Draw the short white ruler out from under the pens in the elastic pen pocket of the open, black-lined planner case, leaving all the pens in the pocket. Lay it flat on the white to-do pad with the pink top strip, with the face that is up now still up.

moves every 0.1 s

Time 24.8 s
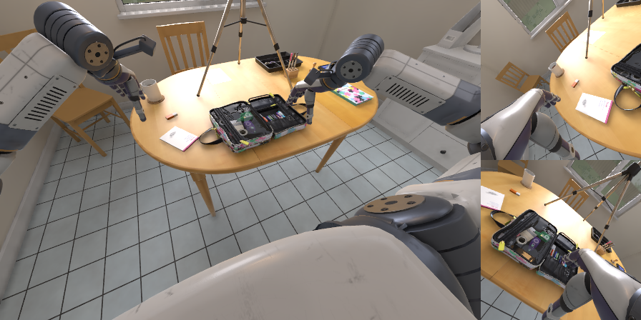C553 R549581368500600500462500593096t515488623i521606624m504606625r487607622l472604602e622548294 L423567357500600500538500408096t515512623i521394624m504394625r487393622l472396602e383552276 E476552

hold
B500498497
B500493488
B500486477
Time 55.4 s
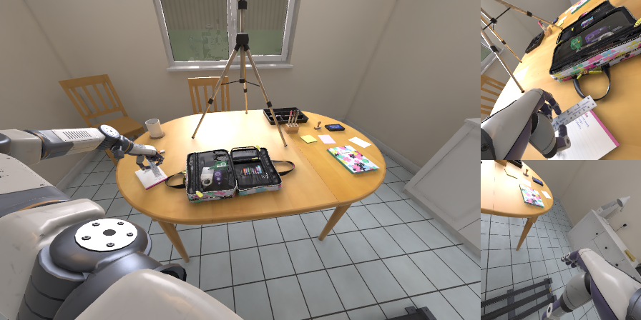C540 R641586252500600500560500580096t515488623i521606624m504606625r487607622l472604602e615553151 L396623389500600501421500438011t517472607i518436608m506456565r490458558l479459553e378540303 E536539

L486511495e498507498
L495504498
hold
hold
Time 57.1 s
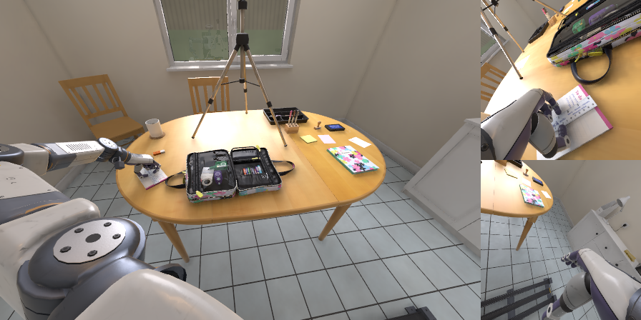C540 R641586252500600500560500580096t515488623i521606624m504606625r487607622l472604602e615553151 L390634389500600500427500432011t517472607i518436608m506456565r490458558l479459553e377547304 E536539

Lt500499499i500503498
Li500501500
Lt500501500i500499500
Lt500504501i500497500
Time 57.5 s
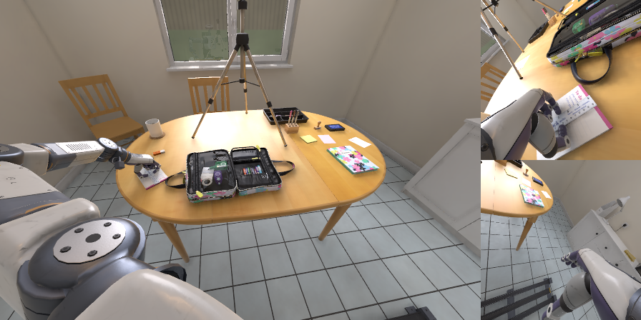C540 R641586252500600500560500580096t515488623i521606624m504606625r487607622l472604602e615553151 L390634389500600500427500432012t517472606i518436608m506456565r490458558l479459553e377547304 E536539

Lt499506501i499495500
Lt500506501i499492500m500501504r500500502l500502502
Lt500503499m500500506l500501504
Li499496499m500500506r500501506l500501503
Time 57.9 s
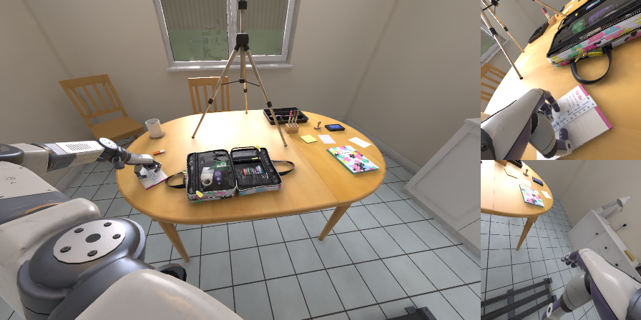C540 R641586252500600500560500580096t515488623i521606624m504606625r487607622l472604602e615553151 L390634389500600500427500432022t516479607i517428608m506456569r490458560l478460555e377547304 E536539

Li499498499m500500505
Lm500501504r500500503l500500502
L500499500i500501500r500500502
L500497500i500501500r500500502
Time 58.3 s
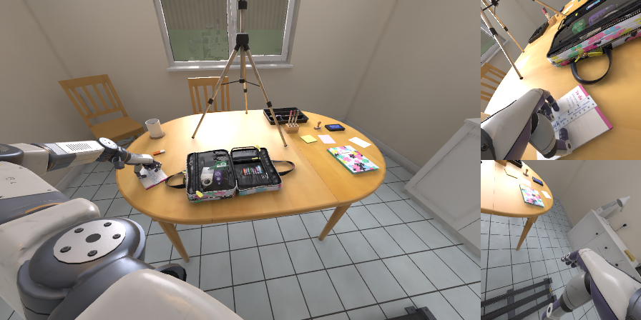C540 R641586252500600500560500580096t515488623i521606624m504606625r487607622l472604602e615553151 L390634389500600500427500432021t517479606i517427607m506457574r490459564l478460557e377547304 E536539

L500494500l500500502
L500487500r500501501
L500480499r500501501l501500501
L501473497
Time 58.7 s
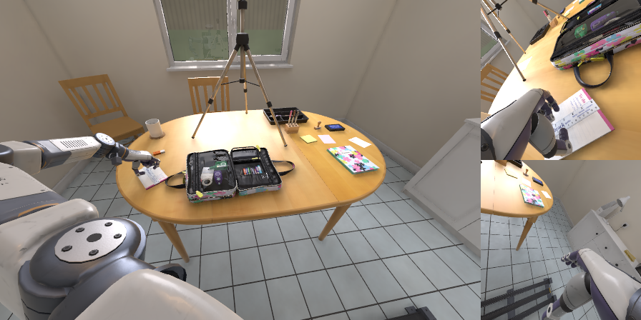C540 R641586252500600500560500580096t515488623i521606624m504606625r487607622l472604602e615553151 L390629388500600500427500432021t517479606i517428607m506457574r490460566l478460559e377545302 E536539

L504468493l501501501
L507468487
L510470482
L511471478
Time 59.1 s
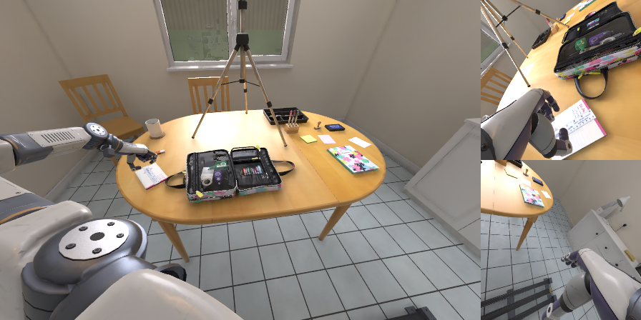C540 R641586252500600500560500580096t515488623i521606624m504606625r487607622l472604602e615553151 L393615383500600500427500432021t517479606i517428607m506457574r490460566l479461560e374539294 E536539

L512473477
L510478481
L507485486
L504492493
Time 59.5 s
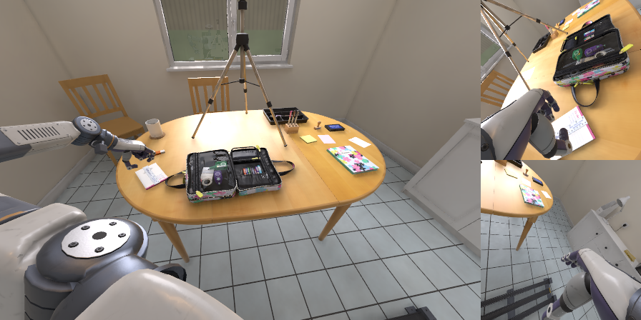C540 R641586252500600500560500580096t515488623i521606624m504606625r487607622l472604602e614553151 L397606375500600500427500432021t517479606i517428607m506457574r490460566l479461560e372533285 E536539

hold
hold
L500500500
hold
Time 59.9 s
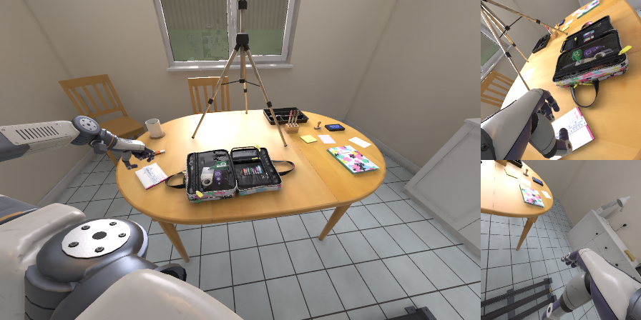C540 R641586252500600500560500580096t515488623i521606624m504606625r487607622l472604602e615553151 L397606375500600500427500432021t517479606i517428607m506457574r490460566l479461560e373532284 E536539

hold
hold
hold
hold
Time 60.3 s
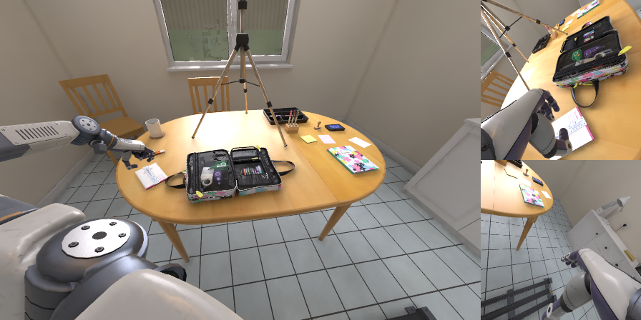C540 R641586252500600500560500580096t515488623i521606624m504606625r487607622l472604602e615553151 L397606375500600500427500432021t517479606i517428607m506457574r490460566l479461560e372532284 E536539

done
